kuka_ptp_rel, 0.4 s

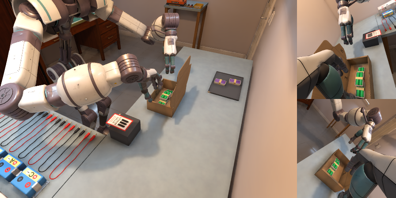R joints 76 51 -50 102 99 -68 -60, 706 -171 1035, 25 14 -96, -8 99 12, 66, tips 21 15 153, 29 101 155, 6 101 155. L joints 65 34 -34 112 64 -85 -8, 675 79 1034, 2 -1 -100, -52 85 -2, 66, tips 21 -14 153, 30 -101 154, 6 -101 154. Torso joints 494. Base. Camera 1005 -774 1582, -36 66 -66, 88 47 -1

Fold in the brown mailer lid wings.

R: PTP_REL {A1 1.74, A2 -2.89, A3 -0.09, A4 -4.13, A5 4.56, A6 -3.75, A7 -8.41}
R: GRIP(66.3)
L: PTP_REL {A1 1.33, A2 0.89, A3 1.90, A4 -4.49, A5 11.38, A6 0.17, A7 -18.77}
L: GRIP(66.6)
